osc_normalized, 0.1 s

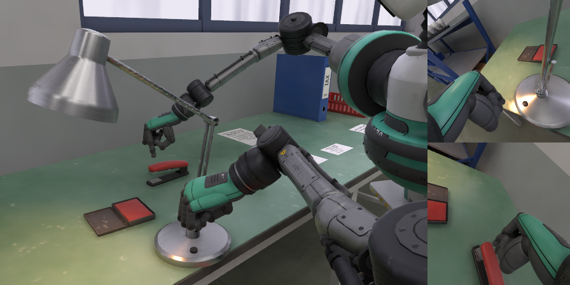R 608 -363 97, 15 0 -99, 99 1 15, 0, tips 21 44 80, 17 48 125, 6 43 75, -10 40 66, -22 39 60. L 455 44 107, 15 -20 -97, -99 0 -16, 0, tips 21 -44 80, 18 -46 124, 6 -43 75, -10 -41 66, -22 -39 60. Camera 421 625 461, 1 -95 -31, -100 -2 2

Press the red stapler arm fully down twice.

[0.002, -0.001, 0.000, 0.000, 0.000, 0.000, 1.00, 0.000, 0.000, 0.000, 0.000, 0.000, 0.000, 0.000, 0.000, 0.000, 0.000, 0.000, 0.000, 0.000, 0.000, 0.000, 0.000, 0.000, 0.000, 0.000, 0.000, 0.000, 1.00, 0.000, 0.000, 0.000, 0.000, 0.000, 0.000, 0.000, 0.000, 0.000, 0.000, 0.000, 0.000, 0.000, 0.000, 0.000]
